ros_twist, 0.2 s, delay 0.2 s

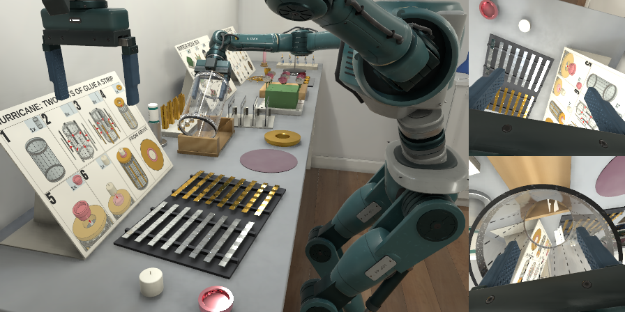R 548 -126 157, 0 71 -71, -100 -1 0, 78. L 521 497 317, 0 1 -100, 100 -1 0, 110. Base. Camera 183 996 459, 22 -89 -40, -97 -24 0

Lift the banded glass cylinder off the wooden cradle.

right_twist: {linear: {x: -0.001, y: 0.019, z: 0.047}, angular: {x: -0.69, y: 0.02, z: -0.01}}
right_gripper: {position: 0.110}
left_twist: {linear: {x: 0.000, y: 0.000, z: 0.000}, angular: {x: 0.00, y: 0.00, z: 0.00}}
left_gripper: {position: 0.110}
cmd_vel: {linear: {x: 0.000, y: 0.000}, angular: {z: 0.00}}
